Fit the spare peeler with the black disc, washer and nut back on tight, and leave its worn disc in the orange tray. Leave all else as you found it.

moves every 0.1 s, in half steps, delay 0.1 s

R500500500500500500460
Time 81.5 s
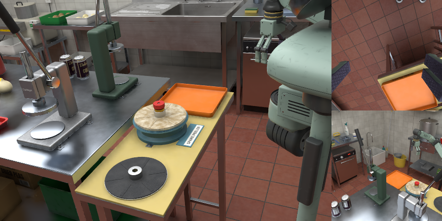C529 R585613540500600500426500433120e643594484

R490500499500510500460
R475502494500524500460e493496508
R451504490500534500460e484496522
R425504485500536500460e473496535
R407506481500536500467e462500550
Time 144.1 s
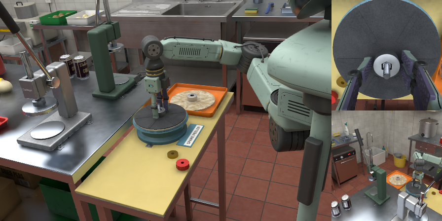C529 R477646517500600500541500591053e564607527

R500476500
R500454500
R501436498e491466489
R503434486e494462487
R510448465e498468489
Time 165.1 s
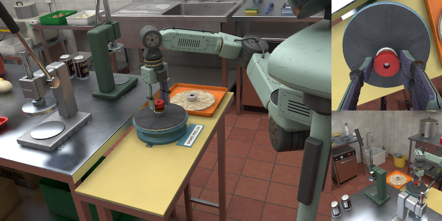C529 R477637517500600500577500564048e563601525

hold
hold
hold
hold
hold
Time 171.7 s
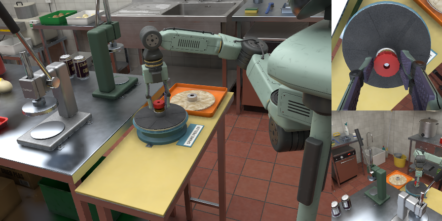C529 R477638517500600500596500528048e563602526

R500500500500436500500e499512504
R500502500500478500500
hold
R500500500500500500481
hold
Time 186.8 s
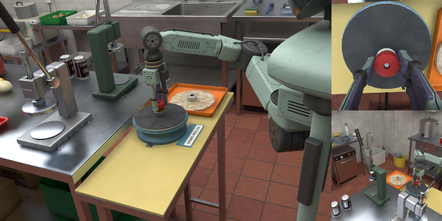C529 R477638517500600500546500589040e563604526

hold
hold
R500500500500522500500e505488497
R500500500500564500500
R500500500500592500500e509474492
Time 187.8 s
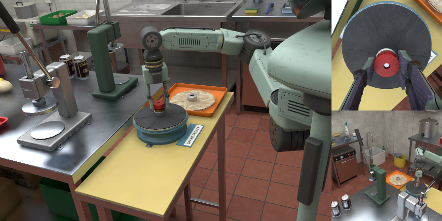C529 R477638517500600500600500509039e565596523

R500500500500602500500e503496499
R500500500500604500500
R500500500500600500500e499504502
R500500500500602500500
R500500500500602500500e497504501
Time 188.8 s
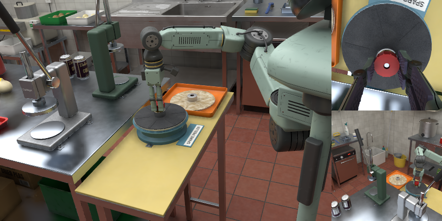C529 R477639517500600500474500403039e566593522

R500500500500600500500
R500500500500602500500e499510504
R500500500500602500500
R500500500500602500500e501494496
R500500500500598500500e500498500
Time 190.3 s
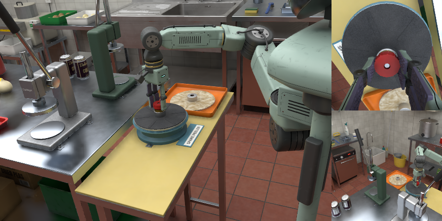C529 R477639517500600500433500574039e566592522

hold
hold
R500500500
R500496500500502500520
R500476500
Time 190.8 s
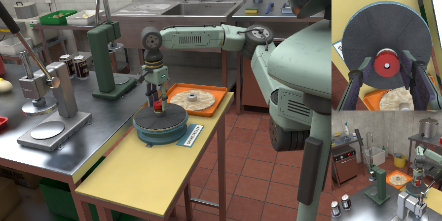C529 R477639517500600500434500575051e566591522

R503450499500500500540
R513424487500500500540e505464480
R528412474500500500540e513460479
R551428454501500498532e530486493
R569454439e548500501
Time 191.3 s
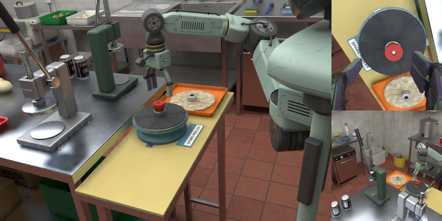C529 R481621513499600500434499575091e568585518

R569478441e553498499
R559490450e548494495
R543496462
R527498477
R512500489
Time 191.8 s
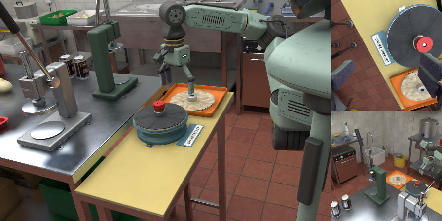C529 R497616499500600501434499575110e580584517

hold
R500502500
hold
hold
hold
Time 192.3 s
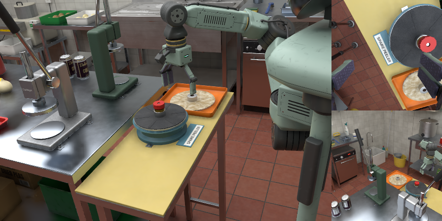C529 R498616499500600500434500575110e581584517

hold
hold
hold
hold
hold
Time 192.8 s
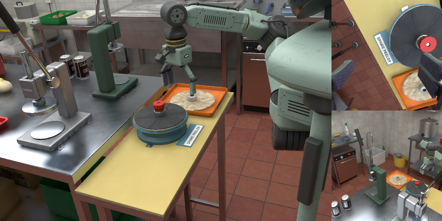C529 R498616499500600500434500575110e581584517

hold
hold
hold
hold
hold
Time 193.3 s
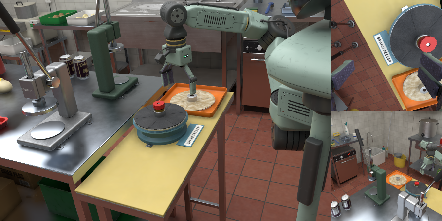C529 R498616499500600500434500575110e581584517

done
